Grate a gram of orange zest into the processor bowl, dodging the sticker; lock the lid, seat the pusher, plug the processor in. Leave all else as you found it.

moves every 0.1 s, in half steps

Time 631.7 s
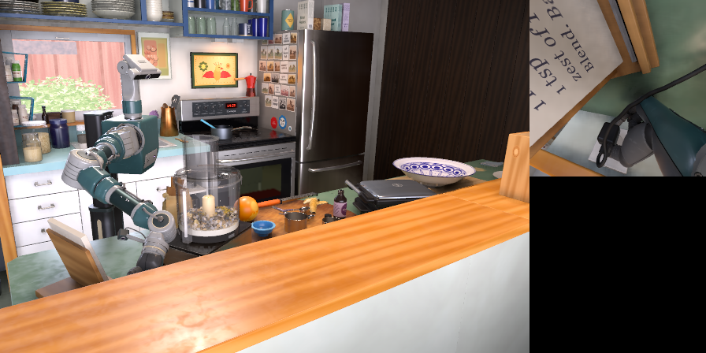C516 R417630458481498402500600498021t516522624i515570625m506545562r490543556l478542551e365575544

hold
hold
hold
hold
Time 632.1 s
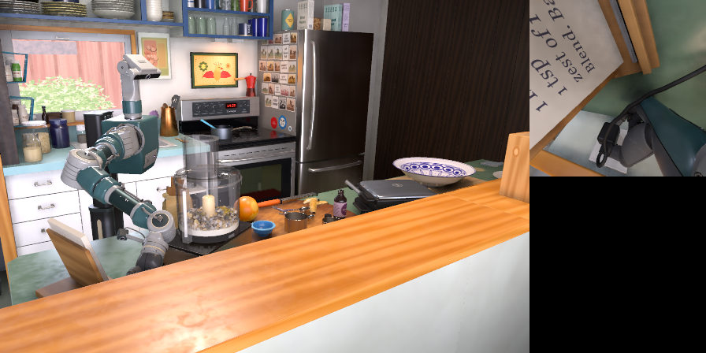C516 R417630458481498402500600498021t516522624i515570625m506545562r490543556l478542551e365576544

R496498499
hold
hold
hold
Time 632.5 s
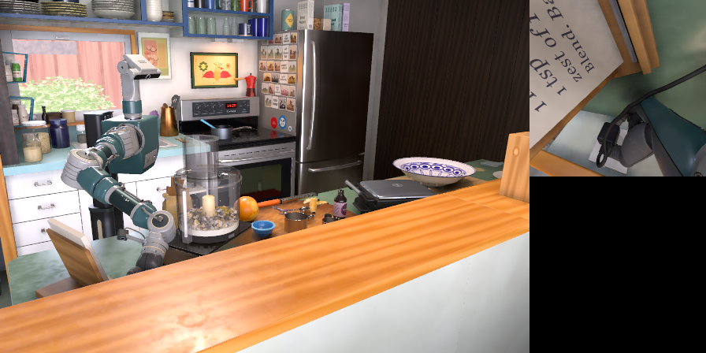C516 R417630458481498402500600498021t516522624i515570625m506545562r490543556l478542551e365576544

hold
hold
hold
hold
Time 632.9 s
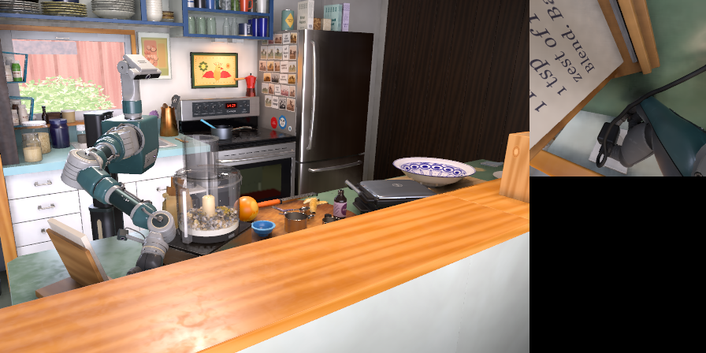C516 R417630458481498402500600498021t516522624i515570625m506545562r490543556l478542551e365576544

hold
hold
hold
hold
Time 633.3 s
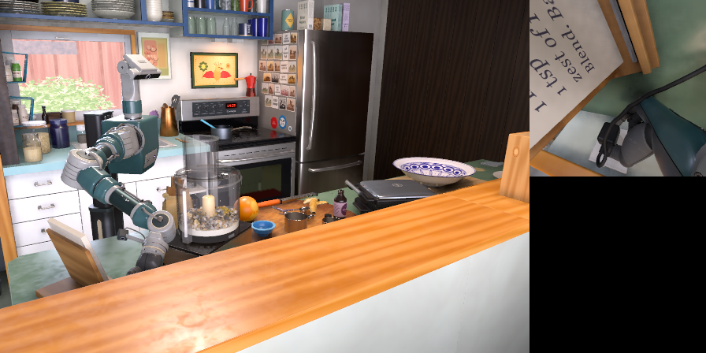C516 R417630458481498402500600498021t516522624i515570625m506545562r490543556l478542551e365576544

hold
hold
hold
hold
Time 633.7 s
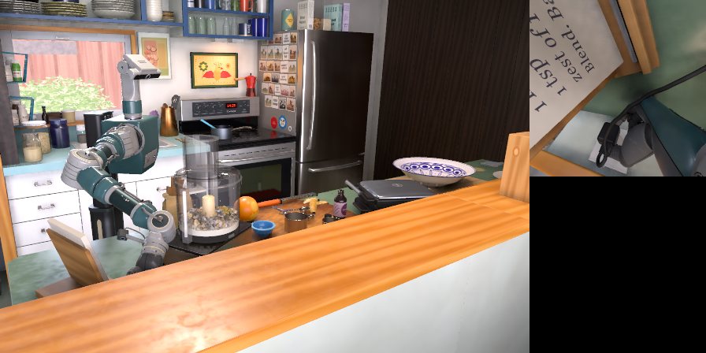C516 R417630458481498402500600498021t516522624i515570625m506545562r490543556l478542551e365576544

hold
hold
hold
hold
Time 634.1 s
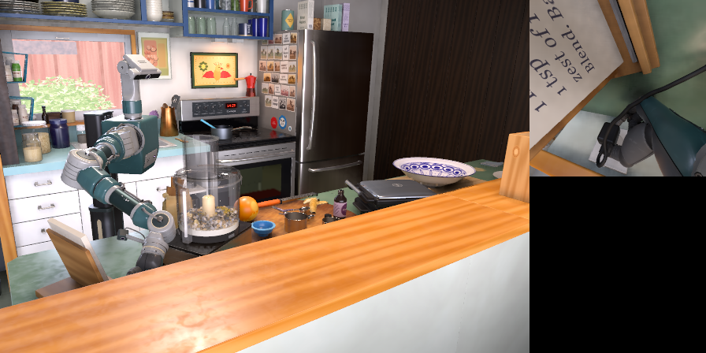C516 R417630458481498402500600498021t516522624i515570625m506545562r490543556l478542551e365576544

hold
hold
hold
hold
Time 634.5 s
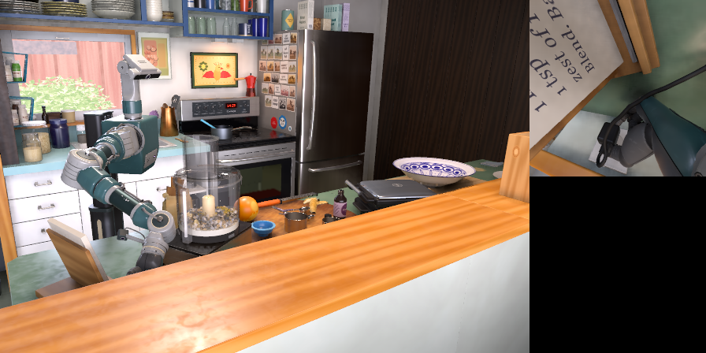C516 R417630458481498402500600498021t516522624i515570625m506545562r490543556l478542551e365576544

hold
hold
hold
hold
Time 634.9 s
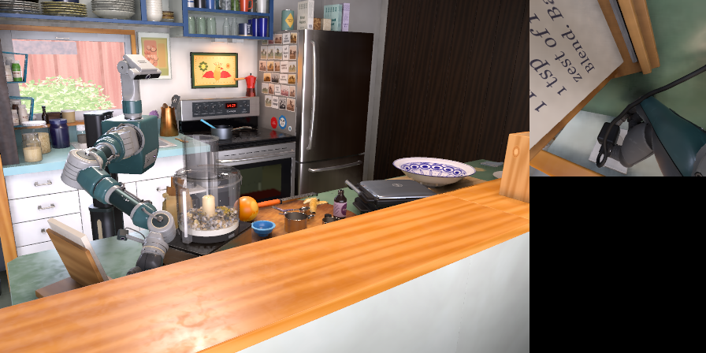C516 R417630458481498402500600498021t516522624i515570625m506545562r490543556l478542551e365576544

hold
hold
hold
hold
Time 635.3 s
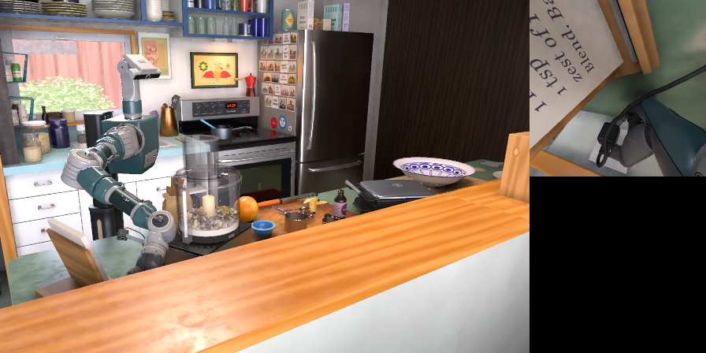C516 R417630458481498402500600498021t516522624i515570625m506545562r490543556l478542551e365576544

hold
hold
R496496495502498501500
R498496489
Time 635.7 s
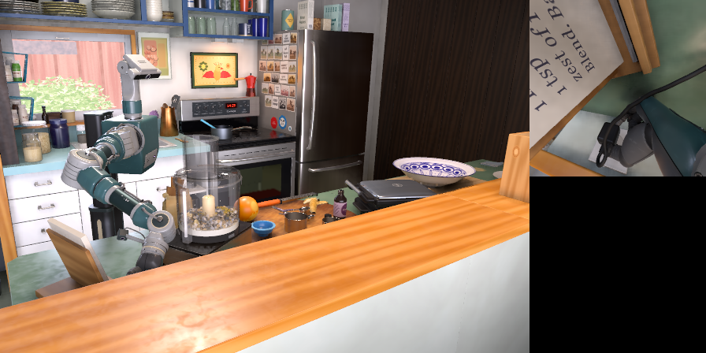C516 R417630457481498402500600498021t516522624i515570625m506545562r490543556l478542551e365576544

R498496484501496503500
R498496484
R495496489501496503500
hold
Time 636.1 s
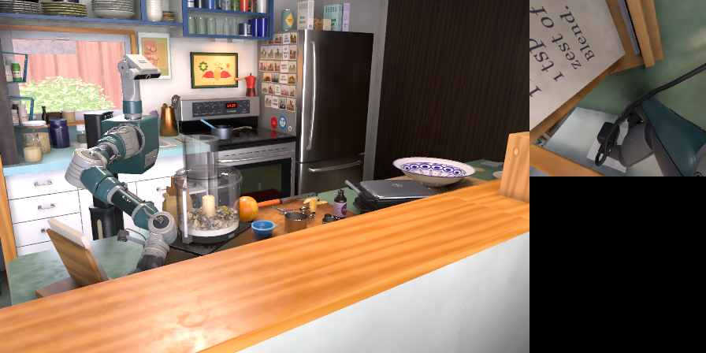C516 R419630455483498402498600499020t517522624i515571625m506545562r490543556l478542551e367575544

hold
hold
hold
hold
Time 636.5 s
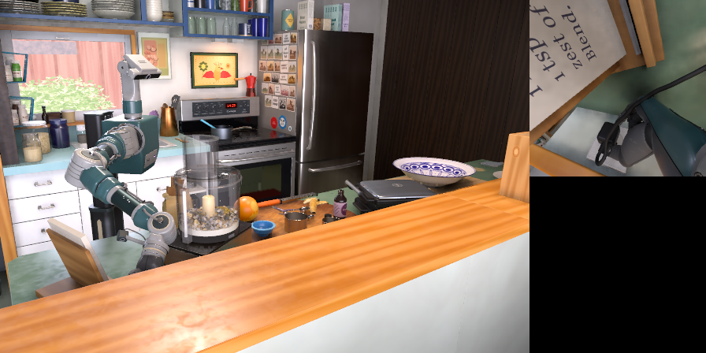C516 R419630455483498402498600499020t517522624i515571625m506545562r490543556l478542551e367575544

hold
hold
hold
hold
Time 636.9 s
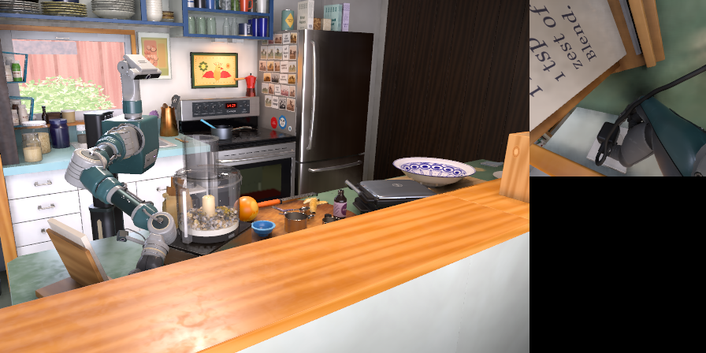C516 R418630455483498402498600499020t517522624i515571625m506545562r490543556l478542551e367575544

hold
hold
hold
hold
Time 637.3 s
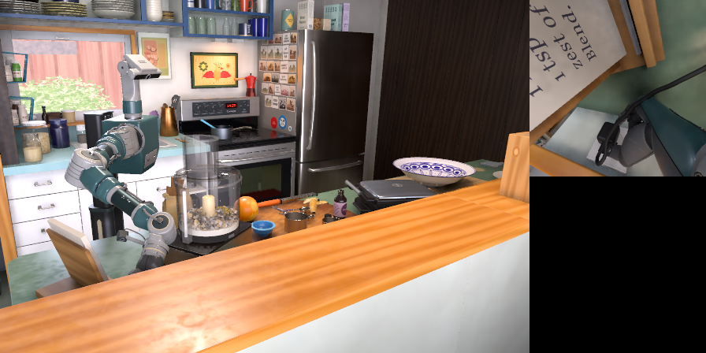C516 R418630455483498402498600499020t517522624i515571625m506545562r490543556l478542551e367575544

hold
hold
hold
hold
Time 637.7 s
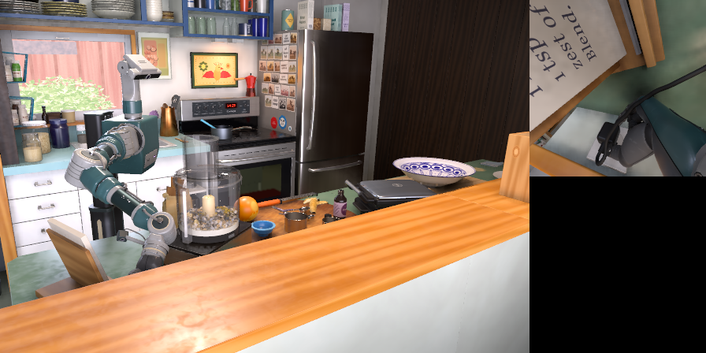C516 R418630455483498402498600499020t517522624i515571625m506545562r490543556l478542551e367575544

hold
hold
hold
hold
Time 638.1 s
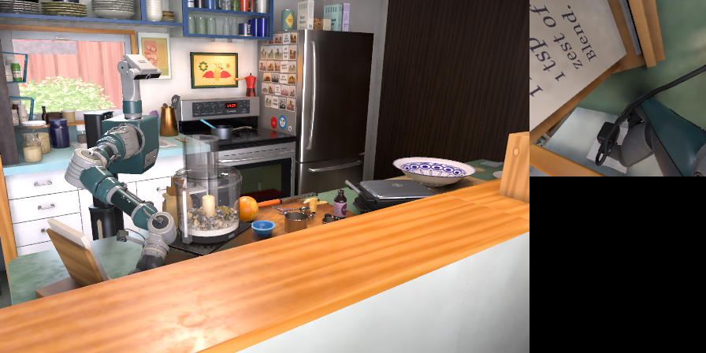C516 R418630455483498402498600499020t517522624i515571625m506545562r490543556l478542551e367575544

hold
hold
hold
hold
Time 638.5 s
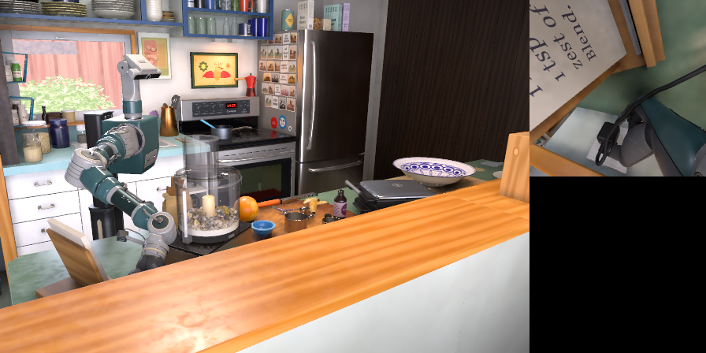C516 R418630455483498402498600499020t517522624i515571625m506545562r490543556l478542551e367575544

hold
hold
hold
hold
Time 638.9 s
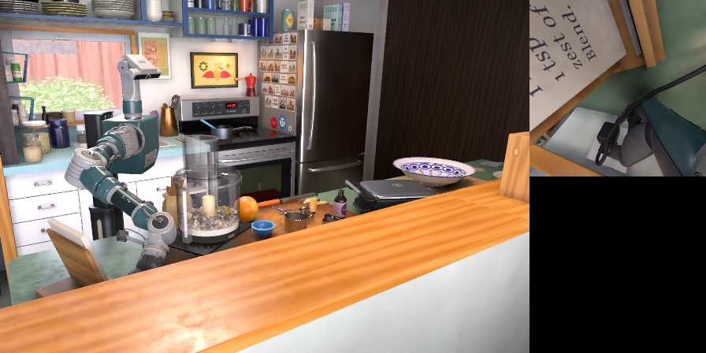C516 R418630455483498402498600499020t517522624i515571625m506545562r490543556l478542551e367575544

hold
hold
hold
hold
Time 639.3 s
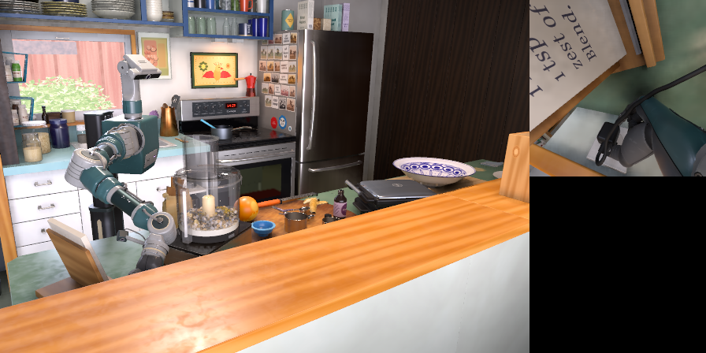C516 R418630455483498402498600499020t517522624i515571625m506545562r490543556l478542551e367575544

hold
hold
hold
hold
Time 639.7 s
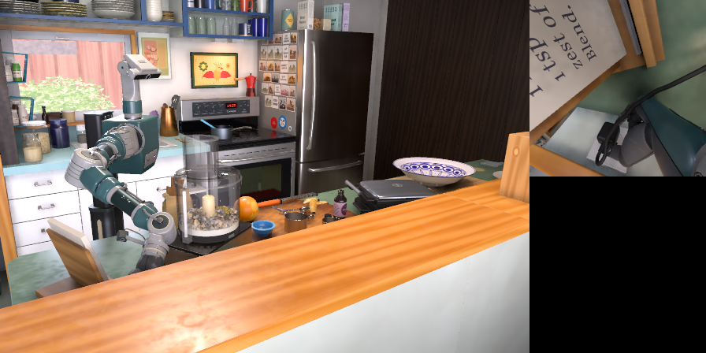C516 R418630455483498402498600499020t517522624i515571625m506545562r490543556l478542551e367575544

hold
hold
hold
hold
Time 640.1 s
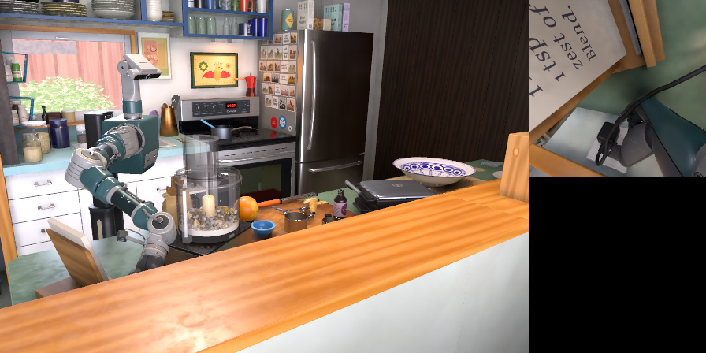C516 R418630455483498402498600499020t517522624i515571625m506545562r490543556l478542551e367575544

hold
hold
hold
hold
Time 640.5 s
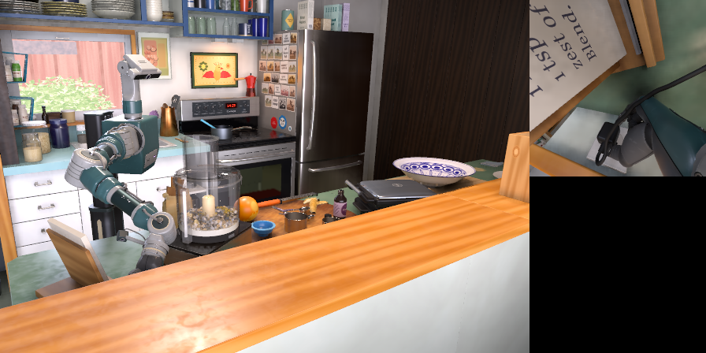C516 R418630455483498402498600499020t517522624i515571625m506545562r490543556l478542551e367575544

hold
hold
hold
hold
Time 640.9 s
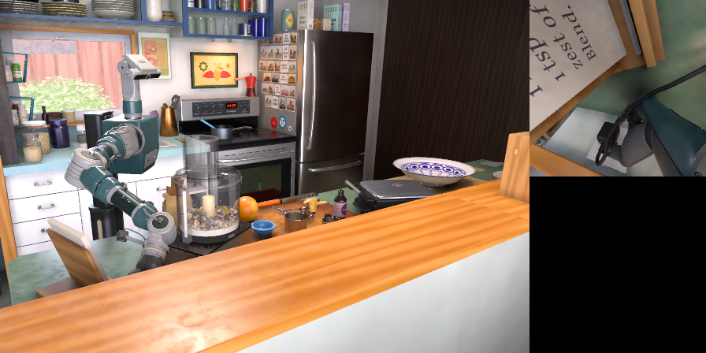C516 R418630455483498402498600499020t517522624i515571625m506545562r490543556l478542551e367575544

hold
hold
hold
hold
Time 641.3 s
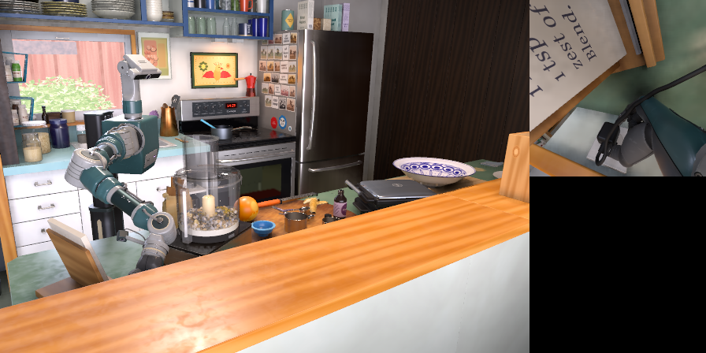C516 R418630455483498402498600499020t517522624i515571625m506545562r490543556l478542551e367575544

hold
hold
hold
hold
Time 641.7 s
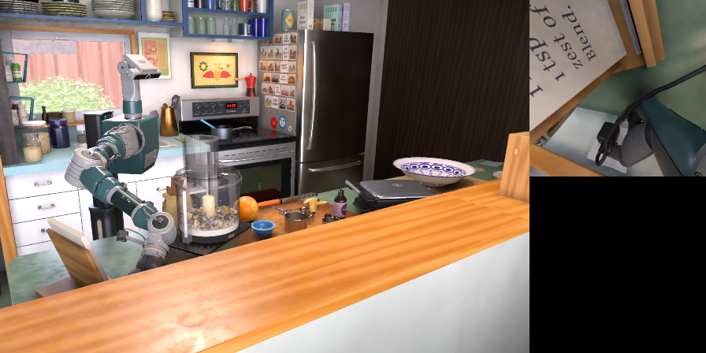C516 R418630455483498402498600499020t517522624i515571625m506545562r490543556l478542551e367575544

hold
hold
hold
hold
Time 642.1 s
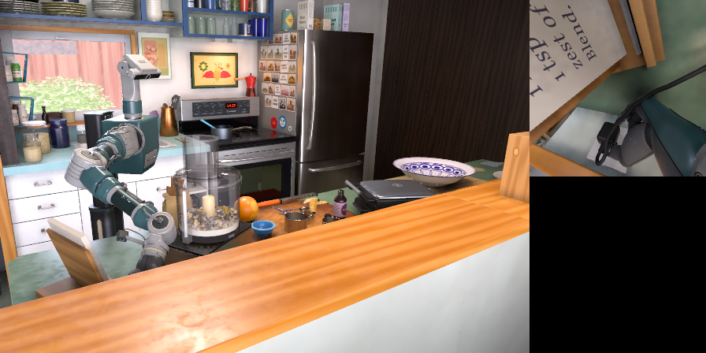C516 R418630455483498402498600499020t517522624i515571625m506545562r490543556l478542551e367575544

hold
hold
hold
R493496496
